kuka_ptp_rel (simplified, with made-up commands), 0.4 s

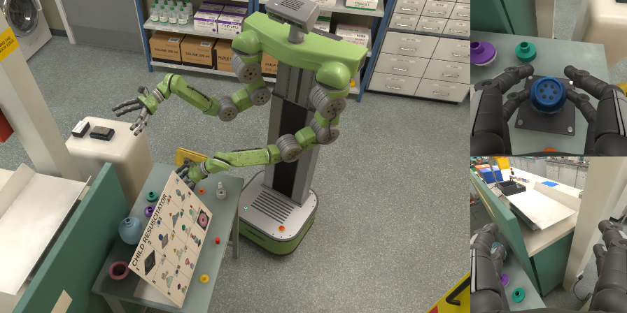R joints 34 -22 81 80 43 -79 98, 587 -443 368, 93 -24 -28, -25 -97 0, 126, tips 18 -74 147, 18 74 147, -18 74 147, -18 -74 147. L joints -36 -6 61 45 42 -62 75, 538 -244 82, 38 -70 -60, -88 -48 0, 39, tips 18 27 146, 18 -27 147, -18 -31 147, -18 32 147. Torso joints 621. Base. Camera 1248 571 1392, -55 -39 -74, -58 81 0

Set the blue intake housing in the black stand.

L: PTP_REL {A1 -0.08, A2 0.51, A3 -1.84, A4 -0.62, A5 -0.08, A6 2.15, A7 -1.64}
L: SET_middle({middle_x 0.0, middle_y 2.0, middle_z -1.0})
L: SET_ring({ring_x 0.0, ring_y -2.0, ring_z -1.0})
